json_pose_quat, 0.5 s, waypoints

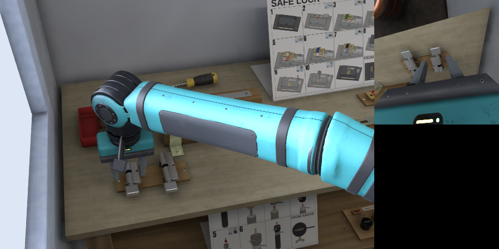R 721 11 91, 5 -6 -100, 71 70 -1, 48. Base. Camera 307 473 800, 37 -64 -68, -86 -52 2
{"arm": {"position": [0.721, 0.011, 0.091], "rotation": [0.033, 0.387, 0.921, -0.019], "gripper": 0.048}, "base": [0.000, 0.000, 0.000]}

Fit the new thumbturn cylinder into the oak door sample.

{"arm": {"position": [0.715, 0.015, 0.034], "rotation": [0.157, 0.383, 0.908, -0.067]}}
